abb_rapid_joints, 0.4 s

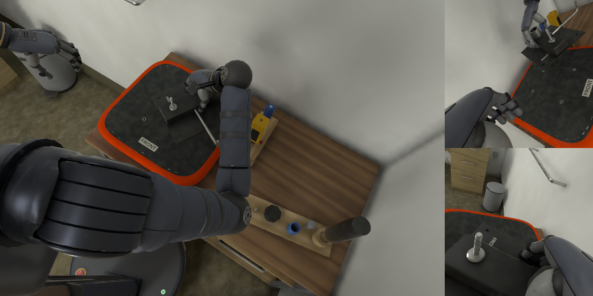R joints 13 30 -4 105 60 -85 -21, 482 -230 225, -15 16 -97, 75 66 0, 49, tips 14 14 125, 21 78 126, 4 79 125, -12 79 122, -27 78 109. L joints 21 39 -23 125 60 -77 -11, 442 131 299, 6 -8 -99, -54 84 -10, 61, tips 15 -9 125, 21 -85 126, 4 -85 125, -12 -86 122, -27 -88 109. Torso joints 839. Base. Camera 22 -361 902, 43 3 -90, 19 -98 6
T_ROB_R: MoveAbsJ [12.9,29.8,-3.6,104.7,60.0,-85.4,-21.1], vmax, fine, tool0;
T_ROB_R: g_MoveTo 49.2;
T_ROB_R: Set_thumb [14.2,14.2,124.5];
T_ROB_R: Set_index [21.2,78.3,125.5];
T_ROB_R: Set_middle [4.1,78.6,125.4];
T_ROB_R: Set_ring [-12.4,78.7,121.5];
T_ROB_R: Set_little [-27.3,77.9,108.8];
T_ROB_L: MoveAbsJ [20.5,39.2,-23.3,125.2,60.0,-77.2,-11.1], vmax, fine, tool0;
T_ROB_L: g_MoveTo 61.2;
T_ROB_L: Set_thumb [14.6,-8.9,124.7];
T_ROB_L: Set_index [21.0,-85.0,125.7];
T_ROB_L: Set_middle [4.1,-85.2,125.3];
T_ROB_L: Set_ring [-12.4,-86.0,121.6];
T_ROB_L: Set_little [-27.2,-87.8,109.4];
Set_torso [839.2];
Set_base [0.0,0.0,0.0];

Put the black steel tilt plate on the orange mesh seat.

T_ROB_R: MoveAbsJ [22.9,24.4,-14.9,88.5,62.7,-85.1,-37.6], vmax, fine, tool0;
T_ROB_R: g_MoveTo 34.3;
T_ROB_R: Set_thumb [18.2,68.2,101.5];
T_ROB_R: Set_index [20.5,48.0,116.5];
T_ROB_R: Set_middle [4.7,61.7,120.6];
T_ROB_R: Set_ring [-11.4,71.6,120.5];
T_ROB_R: Set_little [-26.9,73.2,109.0];
T_ROB_L: MoveAbsJ [20.2,39.4,-23.1,125.5,60.1,-77.0,-11.1], vmax, fine, tool0;
T_ROB_L: Set_thumb [14.7,-8.6,124.7];
T_ROB_L: Set_index [20.9,-85.7,125.7];
T_ROB_L: Set_middle [4.1,-85.1,125.3];
T_ROB_L: Set_ring [-12.4,-85.8,121.6];
T_ROB_L: Set_little [-27.2,-87.6,109.4];
